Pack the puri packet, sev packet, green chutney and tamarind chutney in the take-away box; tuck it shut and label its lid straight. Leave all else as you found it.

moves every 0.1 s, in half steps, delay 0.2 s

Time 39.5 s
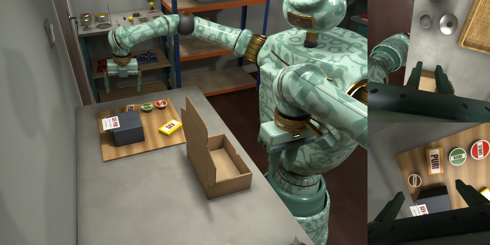C536 R434642508487599508597511523110e499590548 L552623370500600500405500469028e610594335

R511508530510508492500
R508504521507506495500
R505502513
R502500506
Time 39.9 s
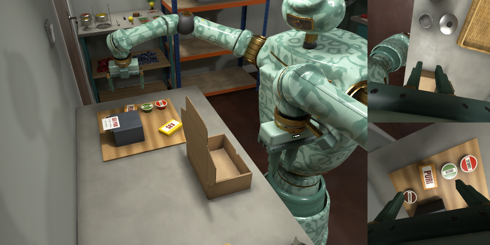C536 R437645517496598519599501516110e499589547 L552623370500600500405500469028e609594335

hold
hold
R498524501500502500460
R494552500
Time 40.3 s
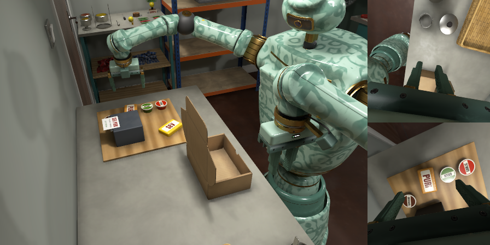C536 R437646519497598520599500515110e500589548 L552623370500600500405500469028e609594335

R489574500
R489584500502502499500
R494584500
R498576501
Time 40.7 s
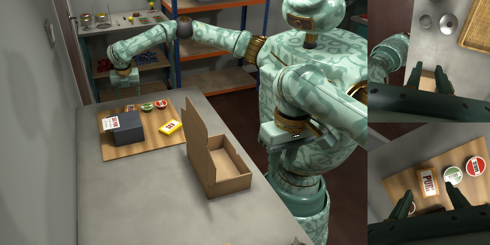C536 R435658519498598521599500513070e498594547 L552623370500600500405500469028e609594335

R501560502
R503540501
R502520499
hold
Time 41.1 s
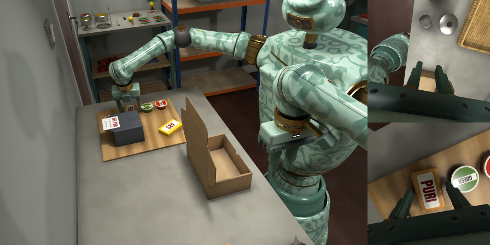C536 R435674519498598522599499513070e496602544 L552623370500600500405500469028e609594335

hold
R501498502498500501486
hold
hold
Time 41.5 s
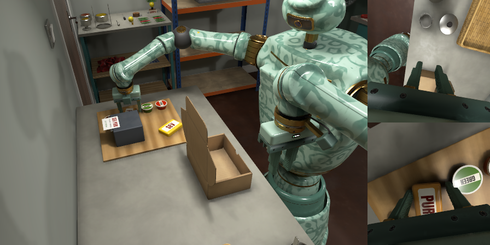C536 R435675519498598521599500513070e496603544 L552623370500600500405500469028e609594335

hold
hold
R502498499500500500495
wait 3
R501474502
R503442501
